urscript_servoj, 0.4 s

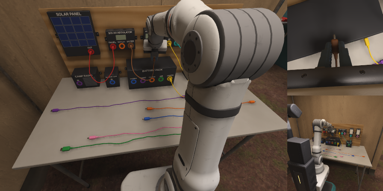R joints -2 9 96 -10 47 19, 633 -12 221, 47 -11 -87, -22 -98 1, 13. Torso joints 274. Base. Head -8 44. Camera 4 139 550, 71 -10 -70, -14 -99 0
servoj([-0.0293, 0.1592, 1.6689, -0.1755, 0.8282, 0.3370])
rq_move(225)
set_torso([0.274])
set_base([0.000, 0.000, 0.0000])
set_head([-0.1413, 0.7688])

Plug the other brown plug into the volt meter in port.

servoj([-0.0001, 0.2343, 1.4609, -0.0084, 0.9320, 0.0014])
rq_move(255)
